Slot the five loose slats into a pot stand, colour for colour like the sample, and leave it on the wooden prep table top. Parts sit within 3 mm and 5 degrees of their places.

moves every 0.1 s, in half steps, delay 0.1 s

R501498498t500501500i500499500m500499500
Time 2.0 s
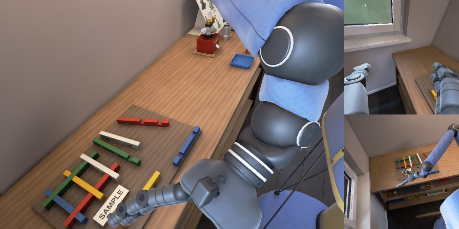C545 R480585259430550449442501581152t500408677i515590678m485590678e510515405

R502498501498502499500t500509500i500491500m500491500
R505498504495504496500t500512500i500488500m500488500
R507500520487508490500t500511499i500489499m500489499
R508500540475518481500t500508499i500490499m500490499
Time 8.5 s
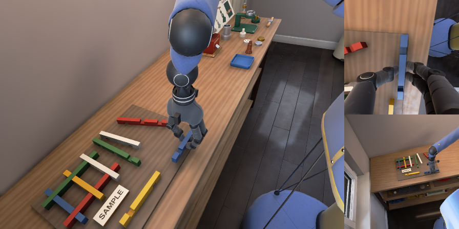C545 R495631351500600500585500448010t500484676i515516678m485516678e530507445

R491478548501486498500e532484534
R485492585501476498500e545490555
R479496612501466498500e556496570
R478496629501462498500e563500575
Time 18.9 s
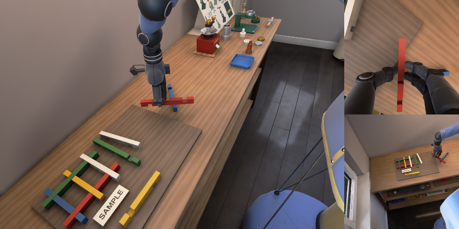C545 R475627399498600502499498600010t500482676i515514678m485515678e551488458

R580522543501486496500e547534566
R553528528501490498500e526566569
R526526515e510564551
R509514504e498542525
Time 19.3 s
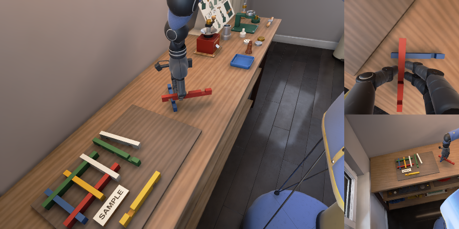C545 R493631409499600503488497599010t500482676i515514678m485515678e563493473

Re494522509
R502498494503500499500
hold
hold
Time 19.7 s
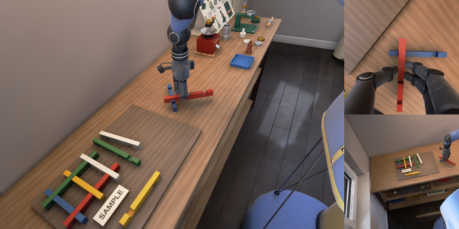C545 R494633409499600504487496599010t500482676i515514678m485515678e563498476

hold
R503500499
R505502498
R506504496500498500500
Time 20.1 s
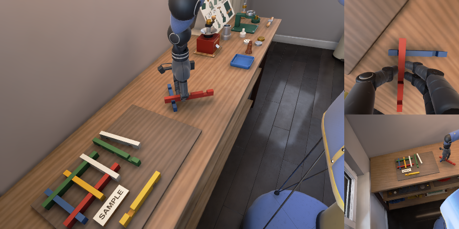C545 R495634410499600504487496599010t500482676i515514678m485515678e563498476

R506506496
R503508497
R503508497
R501506496
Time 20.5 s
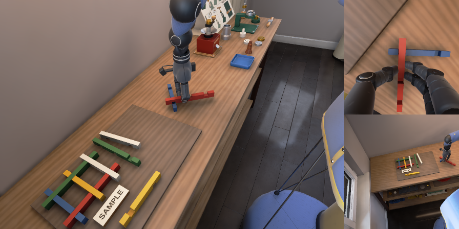C545 R495636409499600504486496599010t500482676i515514678m485515678e562499476

R501506498
R501506498
R501508498
R501508496
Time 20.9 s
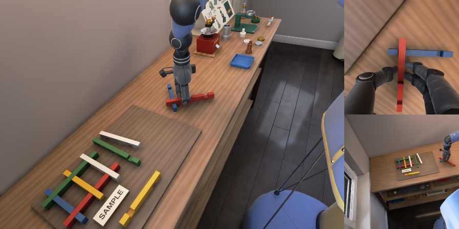C545 R495638409499600504486496599010t500482676i515514678m485515678e561501476

R501506496
R501506496
R501508498
R501508498
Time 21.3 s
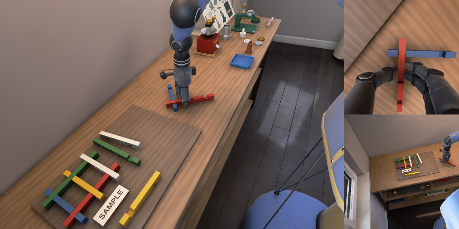C545 R495640409499600504486496599010t500482676i515514678m485515678e561502476

R501506498
R501502496
R501502496
hold
hold
R501498498
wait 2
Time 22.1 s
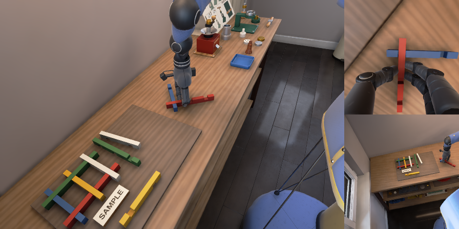C545 R495641409499600504486496599011t500482676i515515678m485516678e560503477

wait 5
Rt500512496i500489496m500490497
Rt500504499i500497499m500497499
R501502496t500499500i500501500m500501500
Rt500498500i500502500m500502500
Rt500497500i500503500m500503500
Rt500496500i500505500m500505500
Rt500492500i500509500m500508500
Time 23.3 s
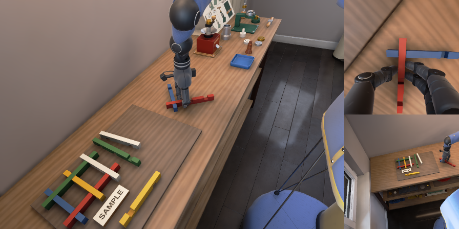C545 R495642409499600504486496599018t500478676i515518678m485519678e560503477

Rt500494500
hold
hold
hold
hold
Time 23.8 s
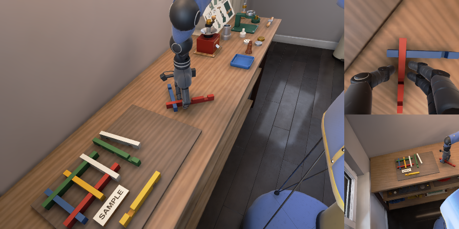C545 R495642409499600504486496599031t500473676i515526678m485526678e560503477

R501484498
R501468498
R500446496
R499432491500504500500
R494440476500514500500
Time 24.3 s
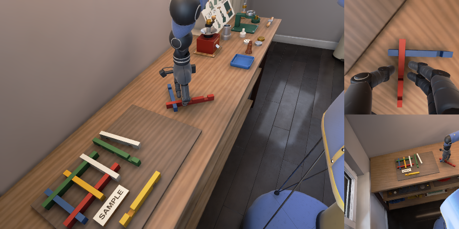C545 R495636409499600504486496599031t500473676i515526678m485526678e562500477

R486464454500528500500e479482472
R473482427500546500500e449494456
R466492402497560501500e432508445
R463498388497570501500e423516439
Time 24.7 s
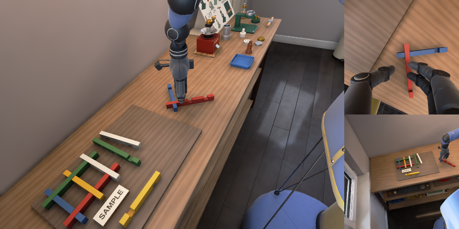C545 R492627400499600504507496600031t500473676i515526678m485526678e558495470

R461500383497574501500e421522434
R461498381499574504500e422524430
R461498381499576504500e426526427
R461498383497576503500e429528424
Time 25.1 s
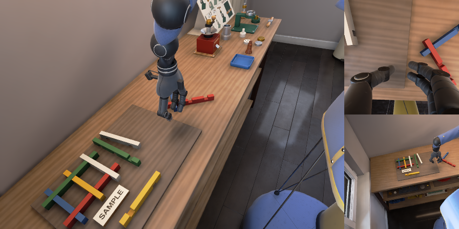C545 R483627376500600503557497582031t500473676i515526678m485526678e541498455

R461500383497574503500e434530424
R459498382497574503500e435534420
R461498383497574503500e438536417
R459498382497576501500e450506400
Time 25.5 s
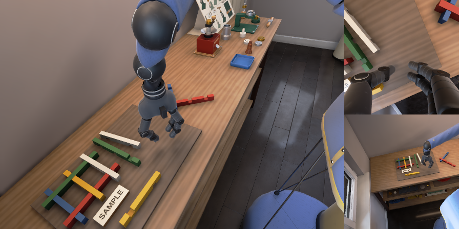C545 R475627351500600502592499539031t500473676i515526678m485526678e526504437

R461498381497576501500e454500393
R461496381499574504500e456516400
R463500388499572504500e461516403
R466504402497564501500e473504407
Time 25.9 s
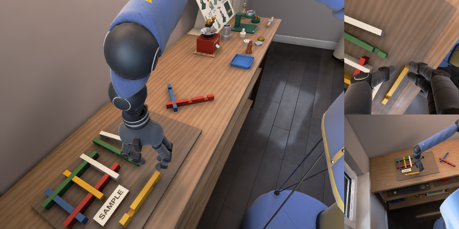C545 R466627326500600501599500484031t500472676i515526678m485526678e516506415

R472506420497552501500e479510425
R484508448499532502500
R493506474499516502500
hold
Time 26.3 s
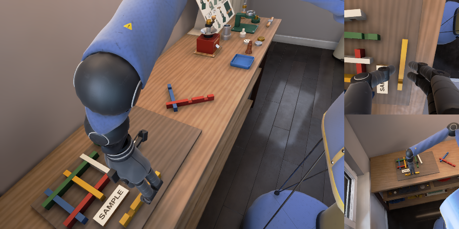C545 R460629309501600501585500448031t500472676i515526678m485526678e511508398

hold
R503498499
hold
R501500498
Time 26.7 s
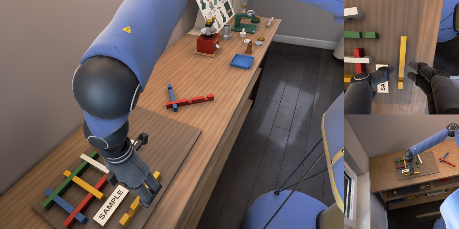C545 R459629308500600500584500446031t500472676i515526678m485526678e511508398

R503510499
R503522499
R503530499
R503532499
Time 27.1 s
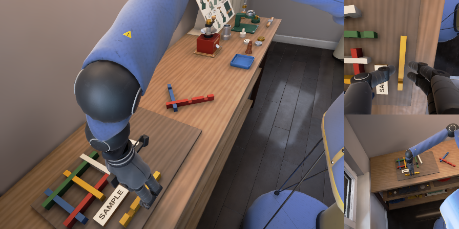C545 R459633308500600500584500446031t500472676i515526678m485526678e510511398

R503526499
R503518499
R503508499
hold
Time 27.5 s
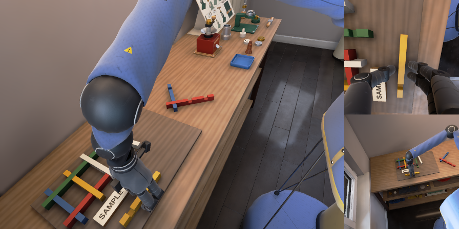C545 R460638308500600500584500446031t500472676i515526678m485526678e509514398

R501498498
hold
Rt500503501i500495500m500496500
Rt500504501i500494500m500495500
Rt500504500m500495500
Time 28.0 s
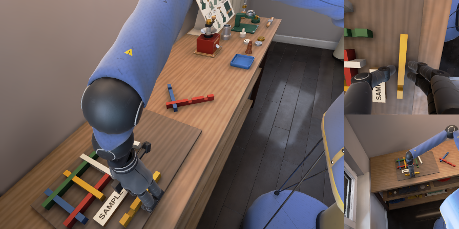C545 R459638308500600500584500446028t500474677i515524678m485524678e508514398

Rt500506500i500494500m500495500
Rt500506500i500494500m500495500
Rt500505500i500494500m500495500
Rt500505500i500494500m500495500
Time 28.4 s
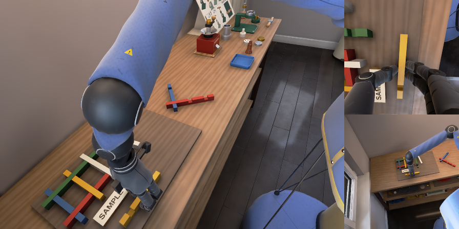C545 R460638308500600500584500446015t500480677i515517679m485518678e508514398

Rt500501500i500499500m500495500
Rt500505498i500496498m500497499
Rt500512494i500490495m500492496
Rt500519491i500485493m500487494
Rt500520491i500484494m500486494
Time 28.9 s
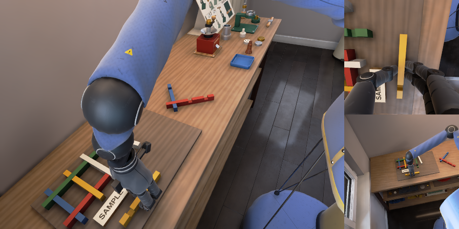C545 R460638308500600500584500446012t500482677i515516678m485516678e508514398

Rt500519492
Ri500485494
Rt500518492
hold
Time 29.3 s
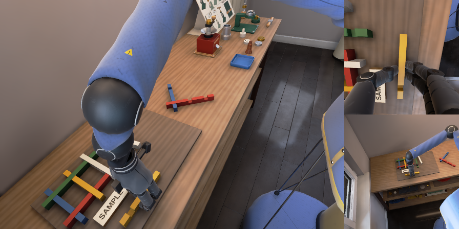C545 R460638308500600500584500446010t500483676i515515678m485516678e509514398

hold
R503486499
R503472499
R502452501500502500500
R502442505500504500500e513468510
R508454523500514500500e515476527
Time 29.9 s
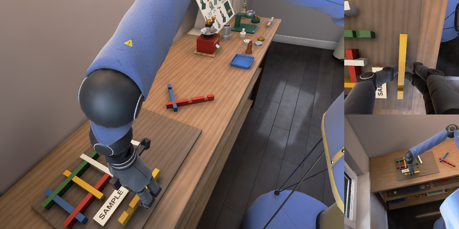C545 R460633308500600500584500445010t500483676i515515678m485516678e510511398

R519478544500528500500e512494550
R528494576500546500500e521496577
R535496600498560499500e534480593
R542498616498570499500e542488610
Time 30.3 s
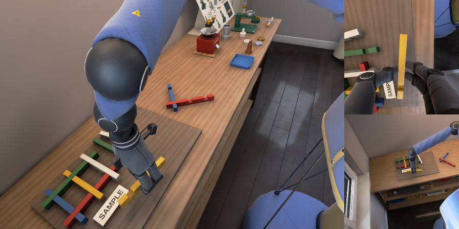C545 R464627320499600500566501425010t500483676i515515678m485516678e516505414

R545496619500572500500e543506619
R547498620500574500500e546520622
R545496619500574500500e557496609
R544498621498574499500e566482598
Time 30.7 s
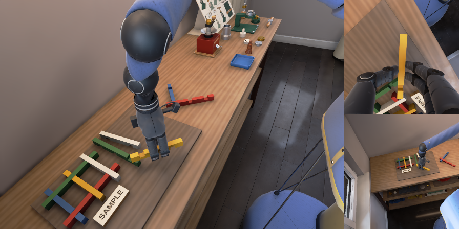C545 R473627347498600500518500402010t500483676i515515678m485516678e527506440

R545496619498574499500e571492602
R545498619498576499500e570512604
R544498621500576500500e575520603
R544498621500574500500e579522598
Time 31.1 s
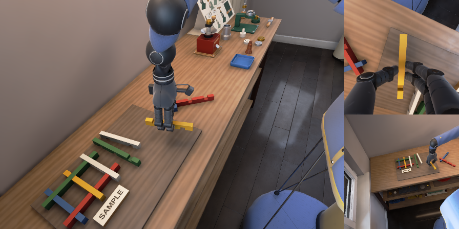C545 R483627373497600499462498407010t500483676i515515678m485516678e543506463

R545498619498574499500e586514591
R544498621498574499500e594488577
R545498619498572499500e596490571
R543502614498570499500e591510569
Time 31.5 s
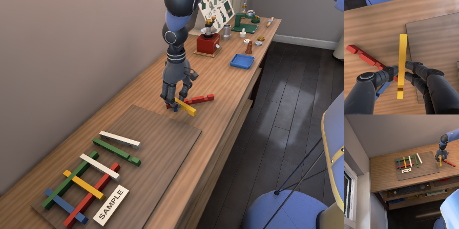C545 R491627397497600499424497436010t500483676i515515678m485516678e558506477

R540510604498566499500
R531520579501550498500
R519526551501532498500
R508522523502516501500
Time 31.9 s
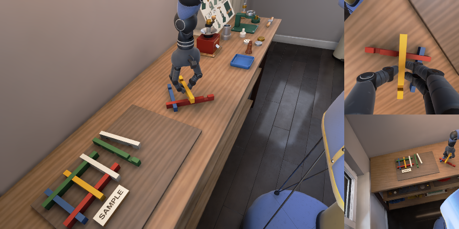C545 R499630419497600499403497477010t500483676i515515678m485516678e576510491

R504514506
hold
hold
hold
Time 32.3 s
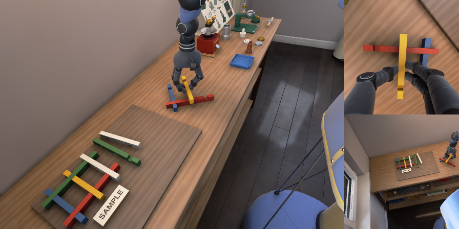C545 R500633422496600500401496485010t500483676i515515678m485516678e578513493

R501500498501500498500
R503502499
R503504499
R501506498
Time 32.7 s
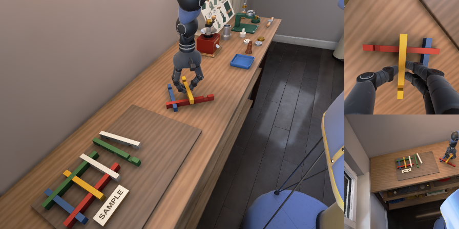C545 R500634423497600500401497485010t500483676i515515678m485516678e577513493

R501508498
R501508498
R501508498t500517493m500485494
R501508496
